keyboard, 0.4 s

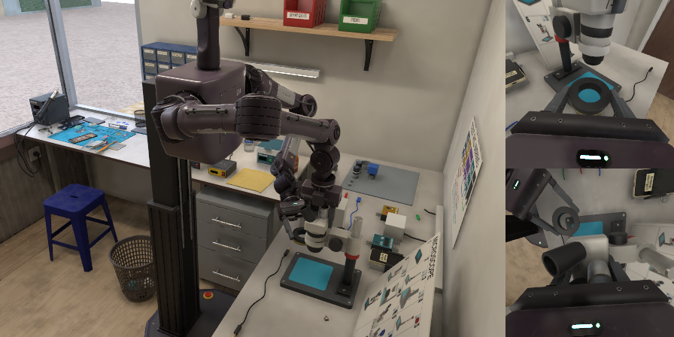R 220 680 983, 2 100 -1, 92 -2 -40, 62. L 194 800 1077, 26 41 -87, -96 1 -28, 75. Base. Camera 904, 1 46 89, 100 -3 0

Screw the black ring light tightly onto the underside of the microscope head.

R> x10 L> d5 s17 x10
